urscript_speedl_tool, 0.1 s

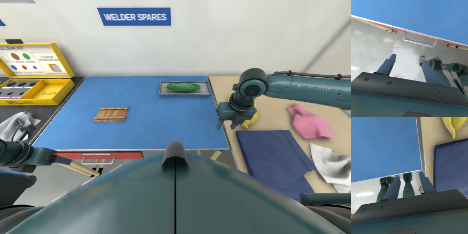R 204 398 265, 0 100 0, 100 0 3, 50. L -458 463 145, 0 99 14, 100 0 1, 70. Base. Head 0 52. Camera 1335, 0 78 62, 100 0 0

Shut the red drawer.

halt
